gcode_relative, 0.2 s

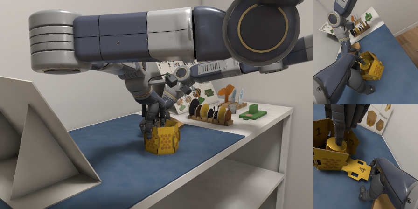R 628 -2 14, -5 2 -100, 38 93 0, 34, tips 15 13 110, 15 81 111, 6 43 73, -10 40 63, -22 39 57. L 500 94 80, 1 -2 -100, -49 87 -2, 53, tips 15 0 124, 15 -93 126, 7 -44 74, -10 -41 66, -21 -39 59. Base. Camera -196 596 340, 79 -58 -21, -59 -81 0

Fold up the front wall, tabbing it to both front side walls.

T1 G91 G1 X-17.2 Y2.9 Z22.2 A0.0 B0.0 C0.0 S34.3
T1 M100 (ring) 0.0 0.2 0.9
T2 G91 G1 X0.0 Y0.0 Z0.0 A0.0 B0.0 C0.0 S51.9
